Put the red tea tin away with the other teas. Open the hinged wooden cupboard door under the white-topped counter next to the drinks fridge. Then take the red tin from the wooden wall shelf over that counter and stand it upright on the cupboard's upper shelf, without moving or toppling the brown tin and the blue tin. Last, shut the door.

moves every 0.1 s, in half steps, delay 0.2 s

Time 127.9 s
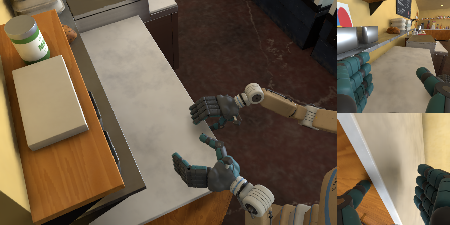C556 R528811447416549479448415508110t500429680i543565684m514565684r486565684l457565684e658814450 L510743372429510569570501572109t500569680i543434684m514434684r486434684l457434684e577813304

R503492497t500502501
R533476512
R567460527t500503501
R587452534t500501500
R587450534
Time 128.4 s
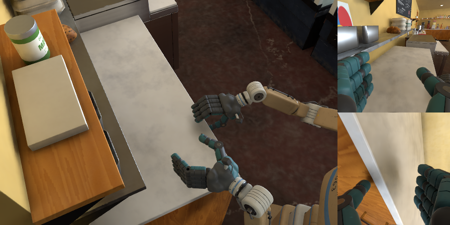C556 R532808449416549479448415508109t500430681i543565684m514565684r486565684l457565684e661812452 L510743372429511569570500572109t500569680i543434684m514434684r486434684l457434684e577813304

R585450535
R577454529
R550470517
hold
hold
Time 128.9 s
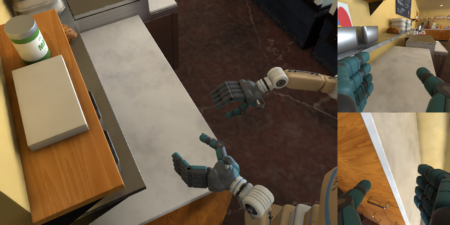C556 R555796459415549479449414508109t500431681i543565684m514565684r486565684l457565684e692783473 L511742372429510569570501572109t500569680i543434684m514434684r486434684l457434684e577813304

hold
L503496497
hold
hold
hold
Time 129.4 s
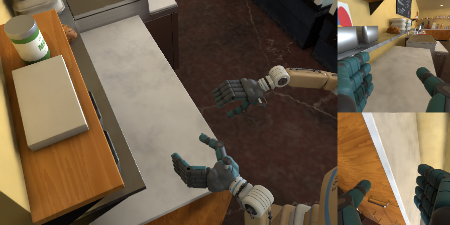C556 R555796459415549479449414508109t500431681i543565684m514565684r486565684l457565684e692783473 L510743372429510569570500572109t500569680i543434684m514434684r486434684l457434684e577813304

hold
hold
hold
hold
hold
